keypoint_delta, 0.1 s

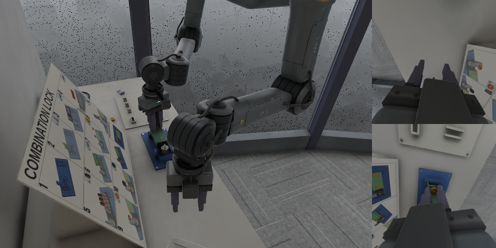R -98 536 711, 1 100 -1, 74 0 68, 17. L 13 505 364, 0 100 0, -100 0 -6, 49. Base. Camera 595, 1 60 80, 100 -2 0

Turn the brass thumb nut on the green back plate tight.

R501500499504500509496500495 L500500500 B500500500
